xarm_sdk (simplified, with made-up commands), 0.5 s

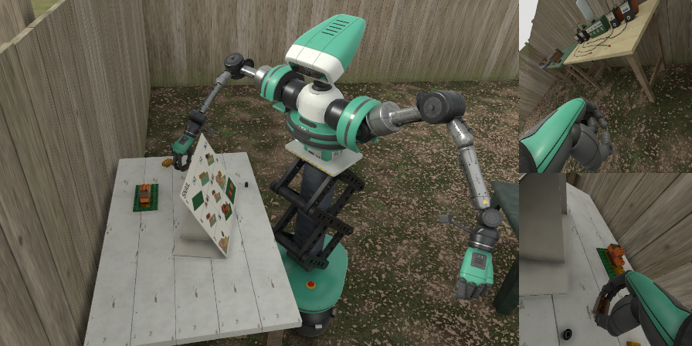R 435 -390 70, 1 0 -100, 98 19 1, 26, tips 15 26 124, 24 66 126, 6 67 125, -9 40 59, -21 40 53. L 255 734 174, -1 0 -100, -90 -43 1, 0, tips 17 -37 106, 18 -57 108, 6 -43 74, -10 -40 66, -21 -39 59. Base. Camera 1157 872 1001, -57 -61 -55, -75 65 5
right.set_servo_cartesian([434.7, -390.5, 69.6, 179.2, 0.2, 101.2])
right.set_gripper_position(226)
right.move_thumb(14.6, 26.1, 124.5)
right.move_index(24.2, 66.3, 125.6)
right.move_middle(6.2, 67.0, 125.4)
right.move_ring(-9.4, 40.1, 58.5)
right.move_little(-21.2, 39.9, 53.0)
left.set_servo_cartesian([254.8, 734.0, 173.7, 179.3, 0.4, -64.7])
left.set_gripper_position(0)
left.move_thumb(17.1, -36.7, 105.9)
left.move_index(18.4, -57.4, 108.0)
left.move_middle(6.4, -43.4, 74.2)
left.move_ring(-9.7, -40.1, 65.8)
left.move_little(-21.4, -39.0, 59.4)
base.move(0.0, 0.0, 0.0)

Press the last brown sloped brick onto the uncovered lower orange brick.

right.set_servo_cartesian([497.0, -379.0, 160.8, 179.6, 0.0, 85.5])
right.set_gripper_position(94)
right.move_thumb(17.9, 57.8, 112.5)
right.move_index(21.7, 49.6, 120.4)
right.move_middle(5.5, 51.1, 119.3)
right.move_ring(-10.4, 41.1, 57.1)
right.move_little(-21.1, 40.8, 52.1)
left.set_servo_cartesian([254.8, 734.2, 173.5, 179.2, 0.3, -64.7])
left.set_gripper_position(3)
left.move_thumb(17.1, -37.4, 105.5)
left.move_index(18.2, -57.8, 108.1)
left.move_middle(6.3, -43.5, 74.7)
left.move_little(-21.1, -39.3, 59.3)
